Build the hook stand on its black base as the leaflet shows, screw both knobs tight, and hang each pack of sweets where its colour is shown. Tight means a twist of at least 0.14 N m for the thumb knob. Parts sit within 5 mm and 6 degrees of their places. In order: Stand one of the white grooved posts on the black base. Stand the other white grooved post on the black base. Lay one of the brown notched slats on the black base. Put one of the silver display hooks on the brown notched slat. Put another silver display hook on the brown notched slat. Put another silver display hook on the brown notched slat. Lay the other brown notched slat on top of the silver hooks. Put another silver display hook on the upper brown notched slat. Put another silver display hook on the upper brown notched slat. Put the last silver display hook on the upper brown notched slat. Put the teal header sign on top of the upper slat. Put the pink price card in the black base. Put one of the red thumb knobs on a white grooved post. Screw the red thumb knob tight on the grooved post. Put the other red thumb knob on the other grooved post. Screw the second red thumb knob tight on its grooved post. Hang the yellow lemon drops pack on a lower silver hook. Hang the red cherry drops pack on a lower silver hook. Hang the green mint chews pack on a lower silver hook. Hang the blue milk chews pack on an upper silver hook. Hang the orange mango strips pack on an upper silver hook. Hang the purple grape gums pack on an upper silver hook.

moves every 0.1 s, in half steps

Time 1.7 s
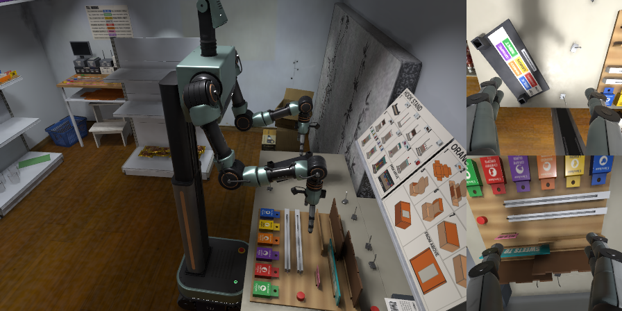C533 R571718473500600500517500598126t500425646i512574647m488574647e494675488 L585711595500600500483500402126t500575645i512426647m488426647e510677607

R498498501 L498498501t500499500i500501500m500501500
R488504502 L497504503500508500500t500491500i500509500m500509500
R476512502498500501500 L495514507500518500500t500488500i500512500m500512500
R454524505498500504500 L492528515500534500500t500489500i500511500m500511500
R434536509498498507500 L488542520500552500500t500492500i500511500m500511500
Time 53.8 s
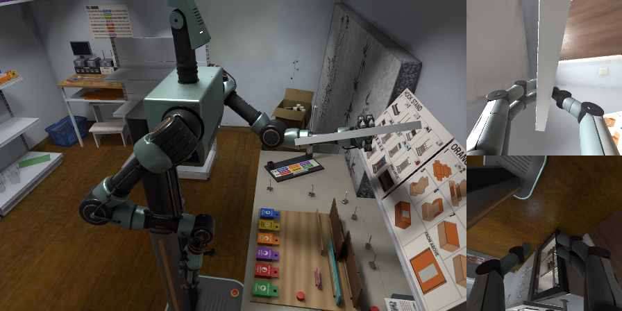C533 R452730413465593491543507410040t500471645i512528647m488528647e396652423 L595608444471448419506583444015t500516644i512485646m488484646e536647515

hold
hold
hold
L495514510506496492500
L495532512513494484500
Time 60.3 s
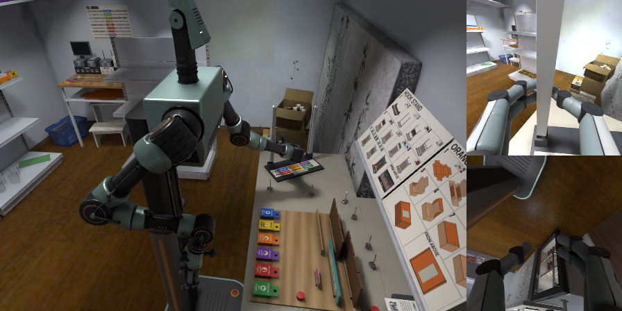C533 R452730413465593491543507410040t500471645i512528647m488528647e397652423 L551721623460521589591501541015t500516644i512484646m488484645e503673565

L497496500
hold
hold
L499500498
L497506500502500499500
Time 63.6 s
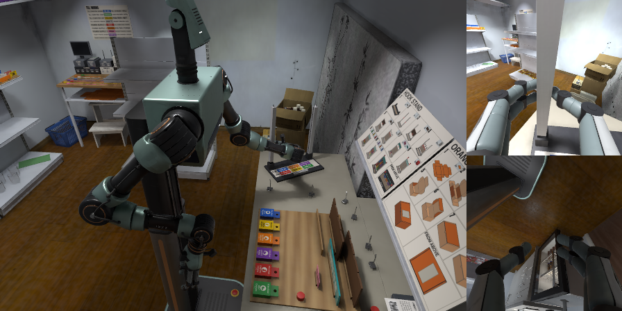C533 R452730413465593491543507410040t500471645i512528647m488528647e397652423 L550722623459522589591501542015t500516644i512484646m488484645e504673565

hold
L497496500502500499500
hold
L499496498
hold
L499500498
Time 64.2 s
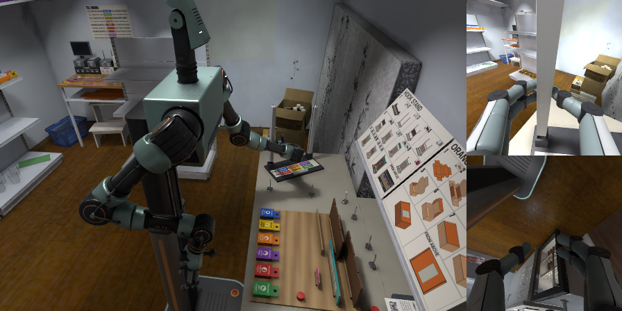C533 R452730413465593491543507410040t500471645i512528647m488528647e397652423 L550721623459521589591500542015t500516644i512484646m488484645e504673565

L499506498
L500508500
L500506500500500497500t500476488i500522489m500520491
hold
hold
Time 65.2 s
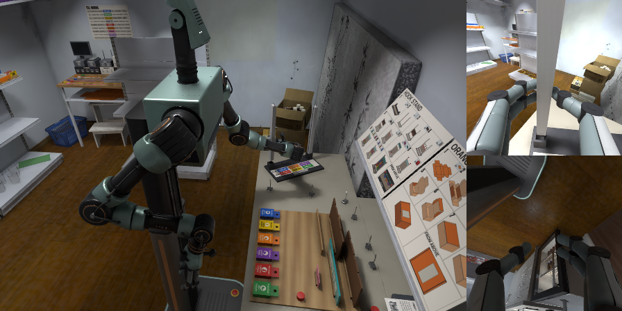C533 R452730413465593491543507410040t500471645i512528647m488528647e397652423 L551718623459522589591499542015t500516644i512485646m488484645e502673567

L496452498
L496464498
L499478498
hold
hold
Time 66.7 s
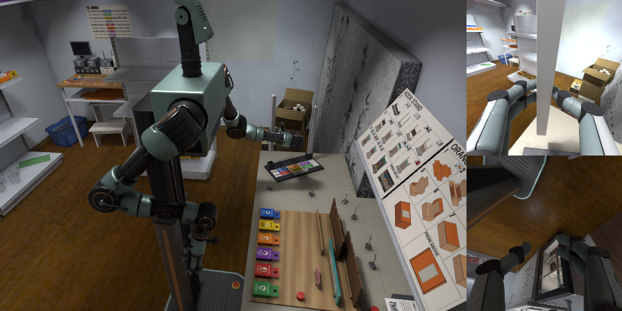C533 R453730425465593491543507410040t500471645i512528647m488528647e398652433 L551711635459522589591499542015t500516644i512485646m488484646e500673581

hold
hold
hold
hold
hold
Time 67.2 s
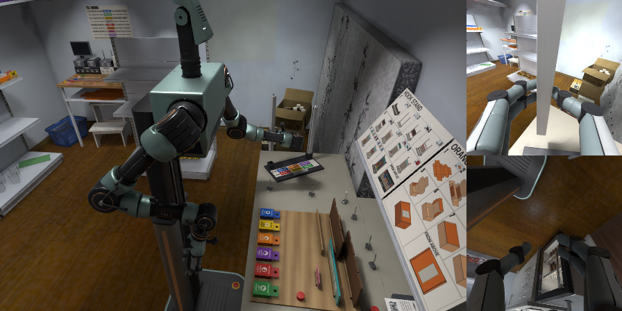C533 R453730426465593491543507410040t500471645i512528647m488528647e398652434 L552711636459522589591500542015t500516644i512485646m488484646e500673581

hold
L496504483
L495518478500498500500
L495532463500496500500
L494536453
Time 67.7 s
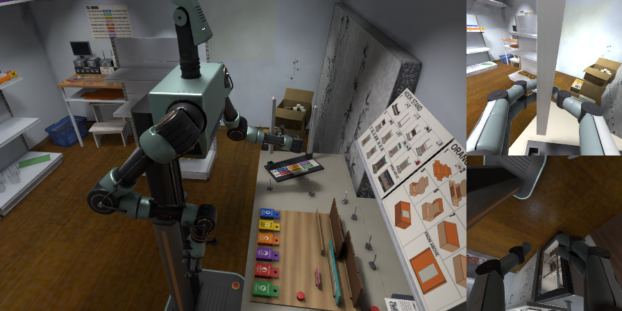C533 R453730425465593491543507410040t500471645i512528647m488528647e398652434 L551715631458522588590499543015t500516644i512485646m488484646e501674577

L496532451500498500500
L495524457
L495512473
L497504490
hold
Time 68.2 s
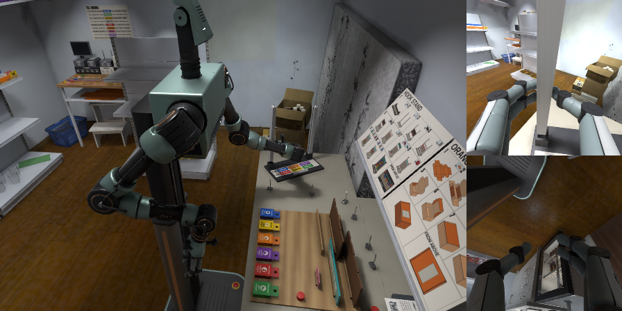C533 R453730425465593491543507410040t500471645i512528647m488528647e398652434 L550721622457521588590499544015t500516644i512485646m488484646e503675571

hold
hold
hold
L499500498
L498506501499502498500
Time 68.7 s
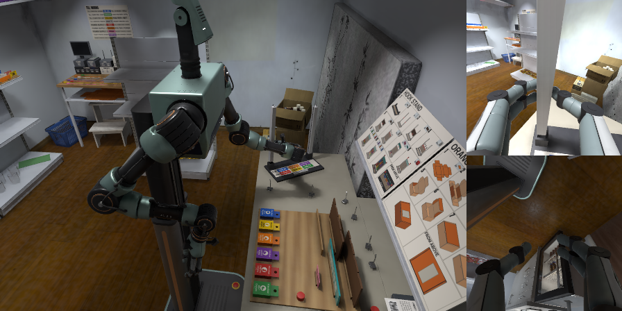C533 R453730425465593491543507410040t500471645i512528647m488528647e398652434 L550721622457521588590499544015t500516644i512485646m488484646e503675571

L500510503497504500500
L500508503497504500500
L501504502
L500500500500502500500
hold
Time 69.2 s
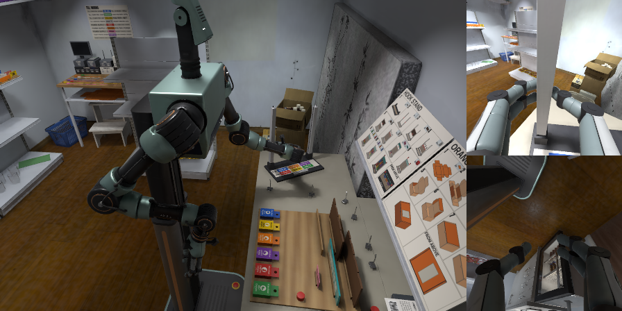C533 R453730425465593491543507410040t500471645i512528647m488528647e398652434 L551724623460523589591500542015t500516644i512485646m488484646e503675571

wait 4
L497498500
hold
L498496501
hold
hold
hold
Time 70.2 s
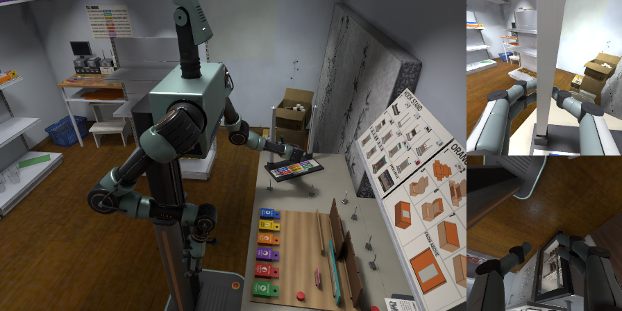C533 R453730425465593491543507410040t500471645i512528647m488528647e398652434 L550724623460523589591500541015t500516644i512485646m488484646e502675571

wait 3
L499500498
L499504498
L499508498
L499508498
L499508498
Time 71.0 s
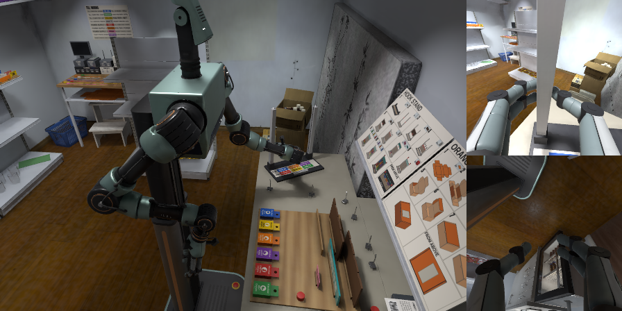C533 R453730425465593491543507410040t500471645i512528647m488528647e398652434 L551725623460523589591500541015t500516644i512485646m488484646e504675570

L497508500
L497508500
L499508498
L499508498
L499508498
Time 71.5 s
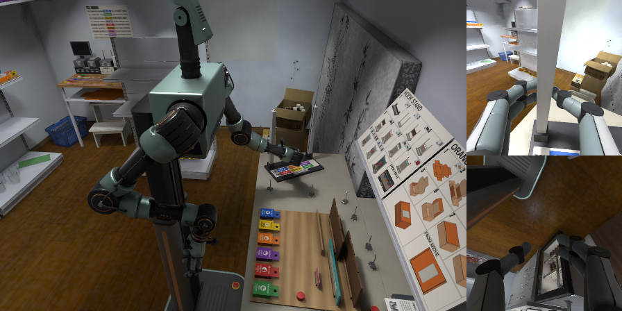C533 R453730425465593491543507410040t500471645i512528647m488528647e398652434 L551728623460523589591500541015t500516644i512485646m488484646e506674569

L499508498
L499508498
L497508500
L497508500
L499508498
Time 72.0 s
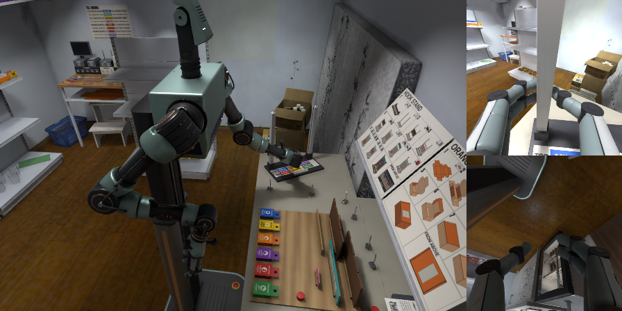C533 R453730425465593491543507410040t500471645i512528647m488528647e398652434 L550731623460523589591500541015t500516644i512485646m488484645e508674568

L499508498
L499508498
L499508498
L499508498
L497508500
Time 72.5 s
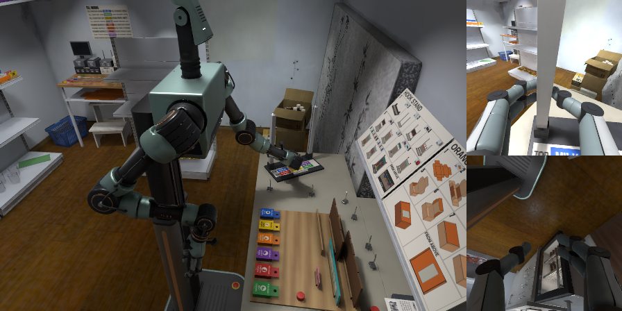C533 R453730425465593491543507410040t500471645i512528647m488528647e398652434 L550734623460523589591500541015t500516644i512485646m488484645e511673567

L498508501
L500508500
L499510498
L498498501
hold
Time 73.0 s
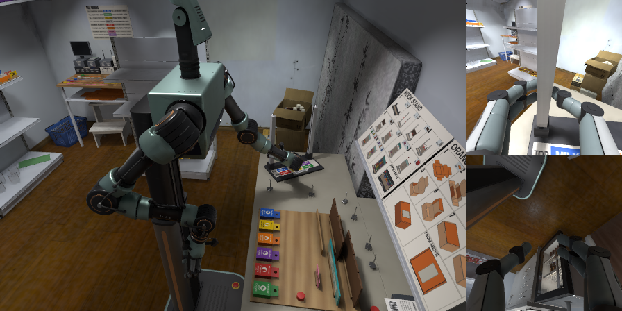C533 R453730424465593491543508410040t500471645i512528647m488528647e398652434 L551735623460523589591500541015t500516644i512485646m488484646e513672567

L498500504500500500500
hold
hold
hold
Lt500482492i500517493m500515494
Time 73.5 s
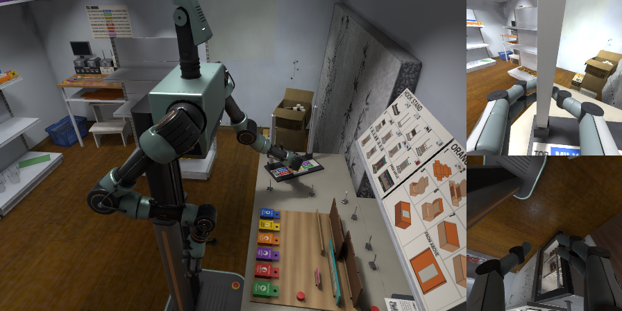C533 R453730425465593491543507410040t500471645i512528647m488528647e398652434 L550735623460523589591500541015t500516644i512484646m488484646e512672567

Lt500494498i500505498m500505498
Lt500501500i500499500m500499500
Lt500502500i500498500m500498500
Lt500503500i500497500m500497500
Lt500504500i500495500m500496500
Lt500510500i500490500m500491500
Li500492500
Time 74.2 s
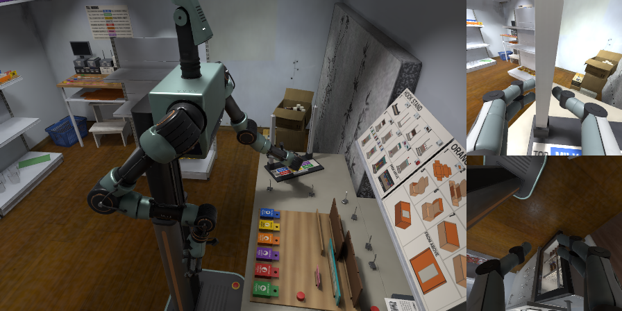C533 R453730425465593491543507410040t500471645i512528647m488528647e398652434 L551735623460523589591500541028t500523645i512478646m488478646e512672567

Lt500506501m500494501
hold
hold
hold
hold
L499496498
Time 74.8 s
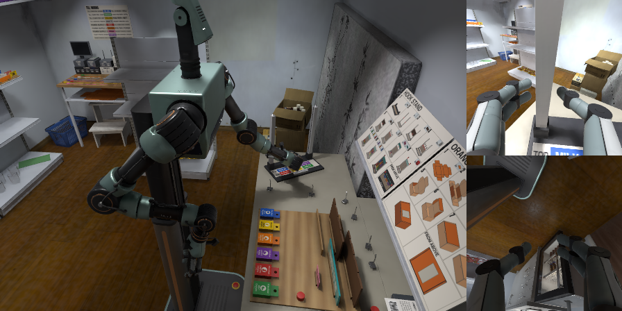C533 R453730425465593491543507410040t500471645i512528647m488528647e398652434 L551735624460523589591500541039t500529646i512472646m488472647e512672567

L500496497
L504494486
L509492474
L517488462
L519486455
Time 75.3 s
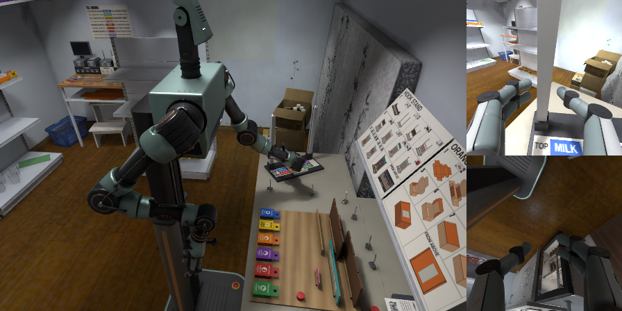C533 R453730425465593491543507410040t500471645i512528647m488528647e398652434 L553733619460523589591500541039t500529646i512472646m488472647e513672564

L518488459
L511492473
L504496486
hold
hold
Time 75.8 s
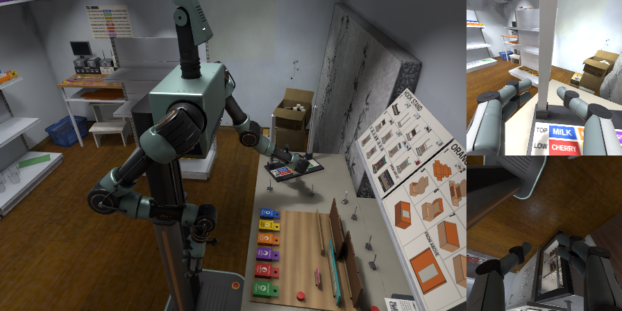C533 R453730425465593491543507410040t500471645i512528647m488528647e398652434 L556732612460523589591500541039t500529646i512472646m488472647e515671561

hold
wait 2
L498500501
hold
hold
Rt500501500i500498500m500499500 L497498500499500498500
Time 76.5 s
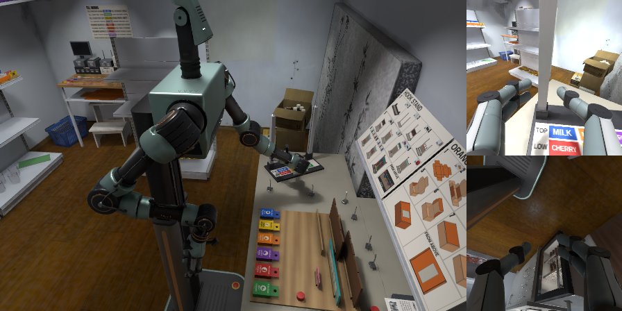C533 R453730425465593491543507410040t500471645i512528647m488528647e398652434 L556732612460523589591500541039t500529646i512472646m488472647e515671561

Rt500505500i500494500m500495500 L493498495498498491500
L485500492494498481500
Rt500505500i500494500m500495500 L473502486491498474500
Rt500504500m500495500 L461504485487498469500
Rt500507498i500494498m500495499 L452504483481500469500
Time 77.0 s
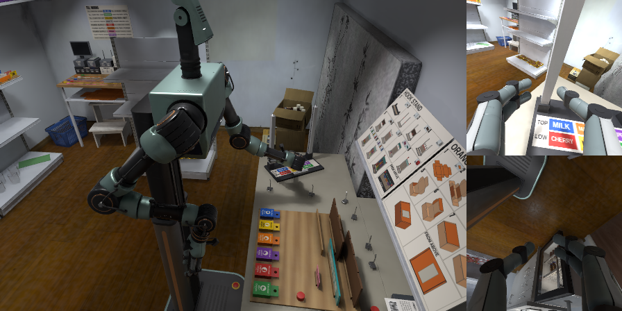C533 R453730425465593491543507410028t500477645i512521647m488523647e398652434 L551733610464536586589486543039t500529646i512472646m488472647e501677563

Rt500502500i500499500m500497500 L442502478477502472500
Rt500506498i500495498m500495498 L436502473472504476500
Rt500499501i500501500m500500501 L429504468469508476500
L420502461465510480500
Ri500503501m500502501 L409498451461510488500
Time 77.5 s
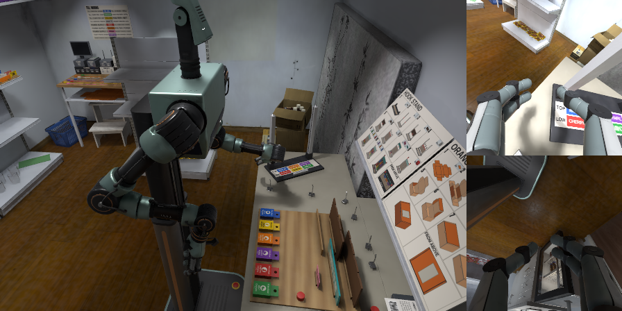C533 R453730425465593491543507410021t500481645i512518646m488519647e398652434 L534735602479564574587478543039t500529646i512472646m488472647e470679571

L403494444459512495500
L408494444462510498500
Rt500499500 L407494442463508503500
L407492442465506506500
L407490445465504508500
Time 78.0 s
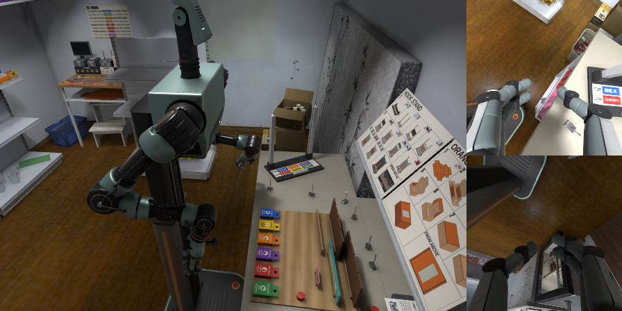C533 R453730425465593491543507410024t500479645i512520646m488520647e398652434 L508734586485586549591492541039t500529646i512472646m488472647e442668576

L405490447468504511500
L406490448470502515500
L409488451472500516500
L420488461476498515500
L430488467480498514500
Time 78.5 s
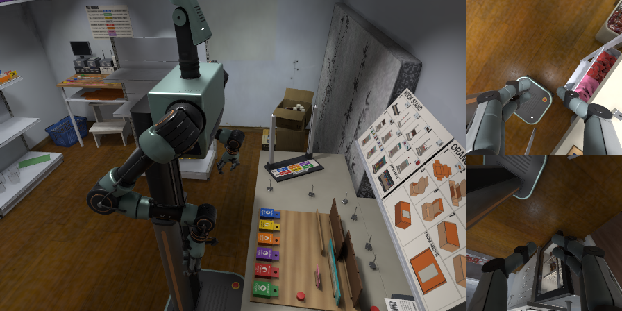C533 R453730425465593491543507410024t500479645i512520646m488520647e398652434 L483731573475593526591514539039t500529646i512472646m488472647e425655579

L452492478488498510500
L469494485492498509500
L486498493
hold
hold
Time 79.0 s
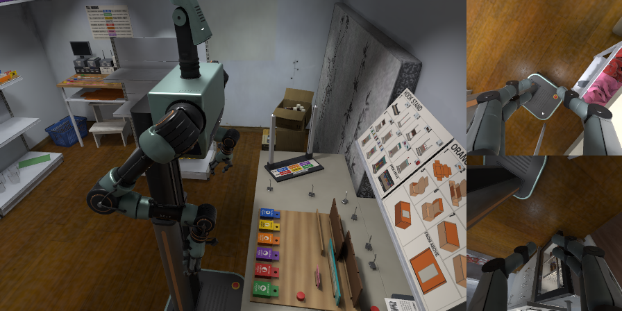C533 R453730425465593491543507410024t500479645i512520646m488520647e398652434 L476730569469593519590522539039t500529646i512472646m488472647e421651578

hold
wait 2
R503500497 L503500497
hold
hold
R503498500
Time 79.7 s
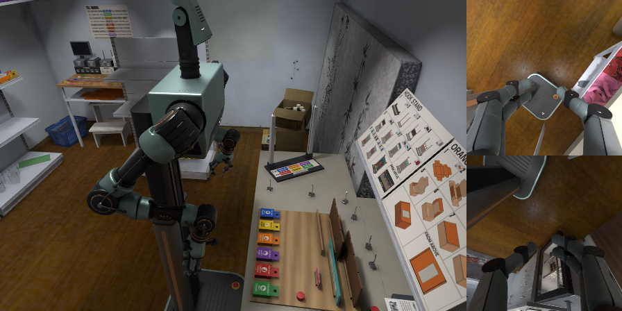C533 R453730424465593491543507410024t500479645i512520646m488520647e398652434 L476730569469593519590522539039t500529646i512472646m488472647e421652578

B499501504
B497503515
L501500502 B494505530
B490508544
B487510556
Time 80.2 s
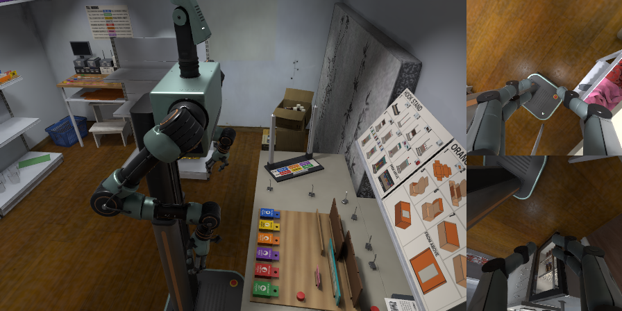C533 R457730427465593488549508413024t500479645i512520646m488520647e401652432 L469730573468593517586522546039t500529646i512472646m488472647e413652578

B485512566
B484513572
B483513575
B483512573
B484512570
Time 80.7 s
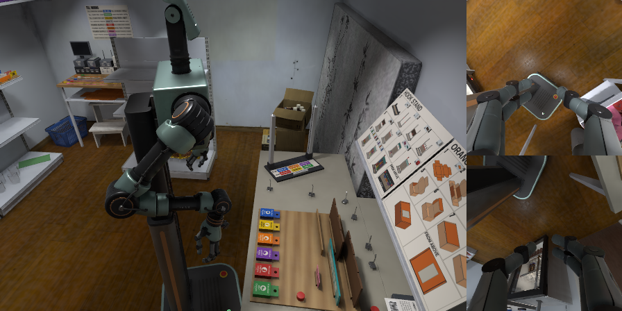C533 R467730439470593480570507429024t500479645i512520646m488520647e412652429 L441730583465593508572522566039t500529646i512472646m488472647e386652573

B485512565
B488509553
B491507540
B495505527
B498502513
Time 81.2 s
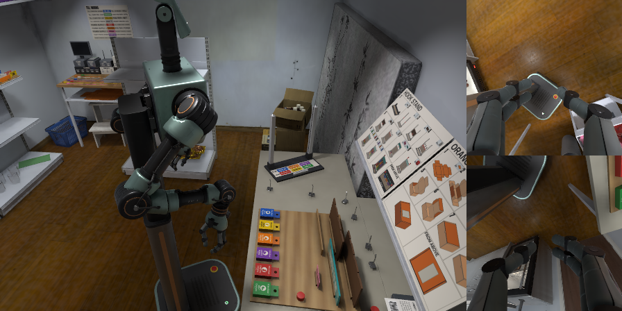C533 R472730448474593475582507443024t500479645i512520646m488520647e420652428 L420730584464593501559522578039t500529646i512472646m488472647e369652565

B500501509
B500503518
R502500499 B500506533
B500509547
B500511558
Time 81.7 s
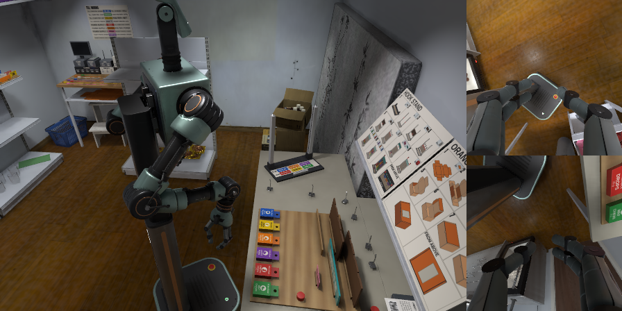C533 R478730453476593473587508451024t500479645i512520646m488520647e428652429 L413730584464593498551522583039t500529646i512472646m488472647e363652560

B499512567
B499513573
B499513575
B500513575
B500512568
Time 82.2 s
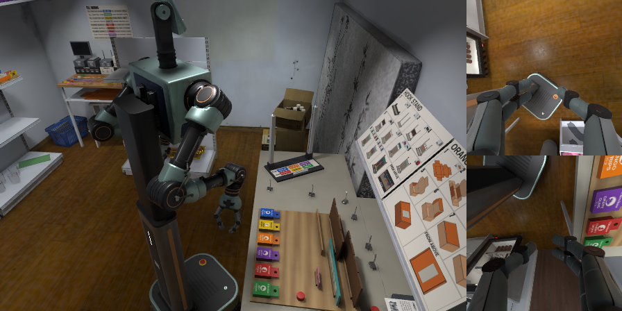C533 R488730473484593467597507475024t500479645i512520646m488520647e446652436 L391730583466593489527522594039t500529646i512472646m488472647e350652546

B500511562
B499509553
B500507540
B500505525
hold
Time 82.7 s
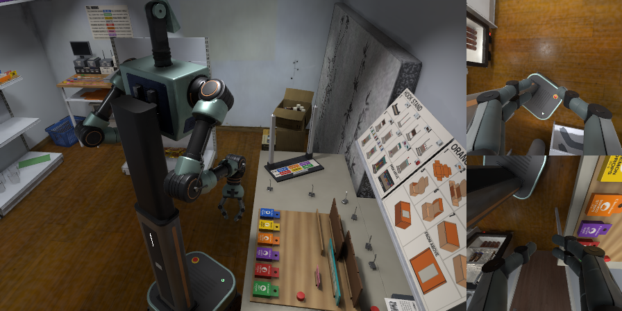C533 R492730487490593465599507492024t500479645i512520646m488520647e457652444 L378730578468593483511522597039t500529646i512472646m488472647e343652535

hold
hold
R517504504499498498500 B500500501
R533510508499494496500
R555516516499490493500
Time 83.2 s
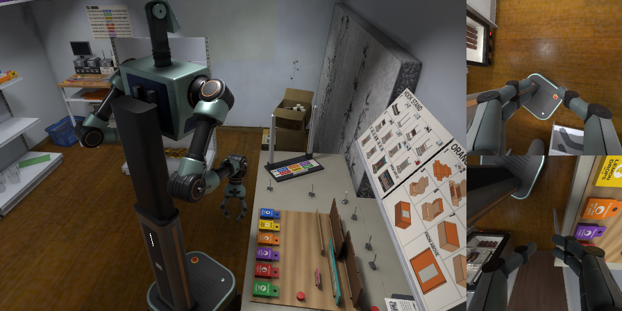C533 R495731488493593464600506495024t500479645i512520646m488520647e460654444 L377730578468593483510522597039t500529646i512472646m488472647e343652535

R576518519498486491500
R595518519495484491500
R608516519495484491500
R614514517494486490500
R614508514492488491500
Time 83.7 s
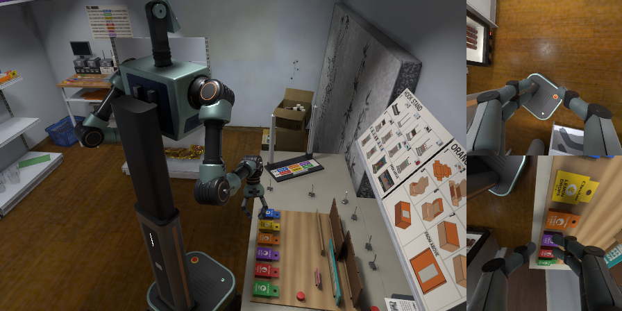C533 R521736492505592461600498508024t500479645i512520646m488520647e481662448 L378730578468593483510522597039t500529646i512472646m488472647e343652535

R613504512492490491500
R613500512494494492500
R614496511495496494500
R616494510495498494500
R613492507498502494500
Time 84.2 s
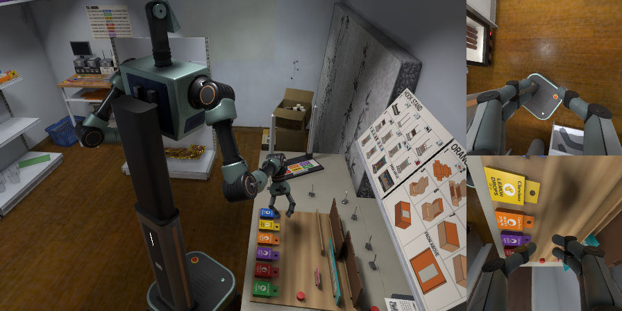C533 R552736495513589455599493513024t500479645i512520646m488520647e504665455 L378730578468593483510522597039t500529646i512472646m488472647e343652535

R612488505499504496500
R613484504500508497500
R616482504503510497500
R613478504509512498500
R611476501512516498500
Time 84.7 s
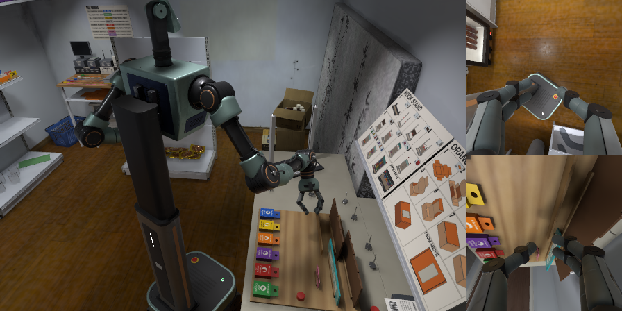C533 R582732495511589456599491505024t500479645i512520646m488520647e524661464 L378730578468593483510522597039t500529646i512472646m488472647e343652535

R605474500514518498500
R597474500516518497500
R574478501516516497500
R552482500513512497500
R527490501509506498500
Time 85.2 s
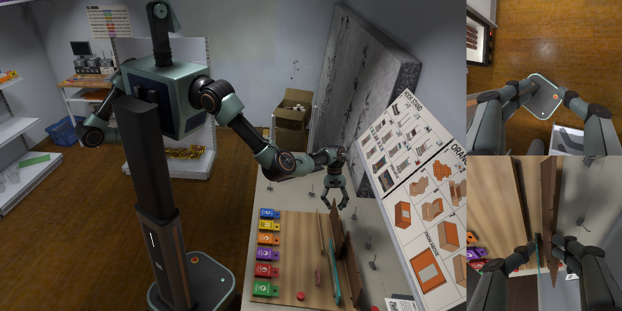C533 R605727496506594467599490489024t500479645i512520646m488520647e537655472 L378730578468593483510522597039t500529646i512472646m488472647e343652535

R511494501
hold
R497498500
hold
hold
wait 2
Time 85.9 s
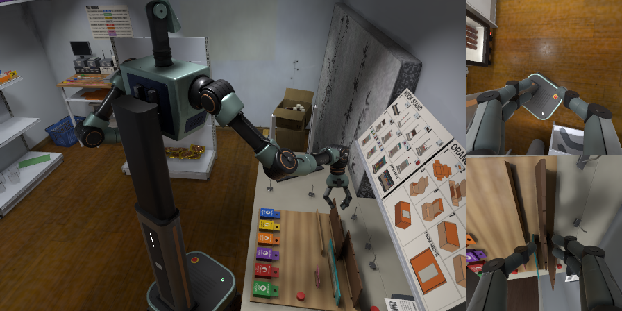C533 R607727496506595468599490488024t500479645i512520646m488520647e538654473 L378730578468593483510522597039t500529646i512472646m488472647e343652535

R496496498
R494496500
R494498500500502500500
R497498500
hold
hold
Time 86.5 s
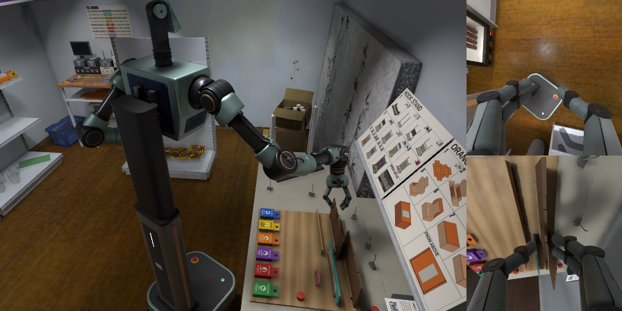C533 R606727495506595468599490487024t500479645i512520646m488520647e538654472 L378730578468593483510522597039t500529646i512472646m488472647e343652535

R499508493
R499522483
R496534477500502500500
R499540477499504498500
R500540479
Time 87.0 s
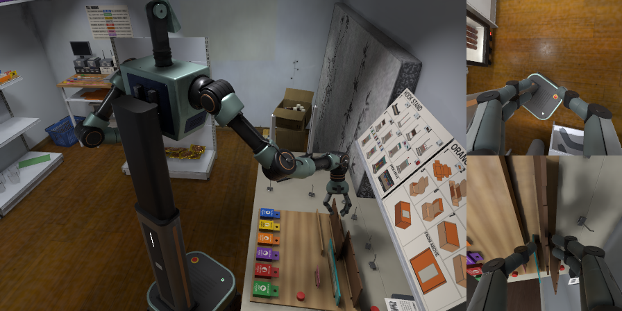C533 R606734491505595468598490485024t500479645i512520646m488520647e537655473 L378730578468593483510522597039t500529646i512472646m488472647e343652535

R501536483
R500532487
R499526490
R499514496
hold
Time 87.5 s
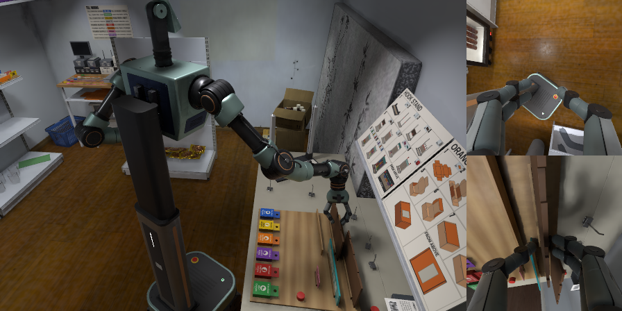C533 R607742488505594468598489485024t500479645i512520646m488520647e536657477 L378730578468593483510522597039t500529646i512472646m488472647e343652535

hold
hold
Rt500505500i500495500m500495500
hold
Ri500495500m500495500
Rt500505500i500495500m500495500
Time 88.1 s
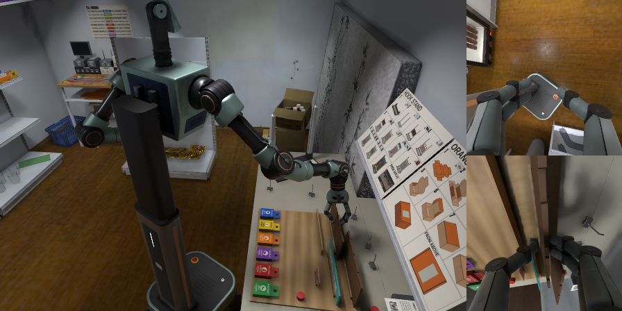C533 R607742488505594468598489485015t500483645i512516647m488516647e536657477 L378730578468593483510522597039t500529646i512472646m488472647e343652535

Rt500505500i500495500m500495500
Ri500495500m500495500
Rt500505500i500495500m500494500
Rt500505500i500495500m500494500
Rt500500501i500495500m500497500
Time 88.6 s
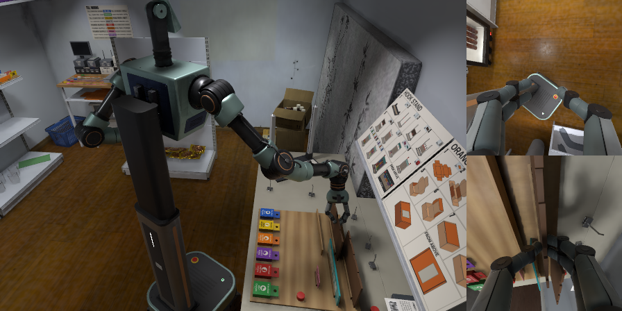C533 R607742488505594468598489485004t500489646i512509647m488510647e536657477 L378730578468593483510522597039t500529646i512472646m488472647e343652535

Rt500501500i500499500m500498499
Rt500513494i500491496m500490495
Rt500524486i500484491m500481490
Rt500531480i500477487m500476487
Rt500529481m500476487
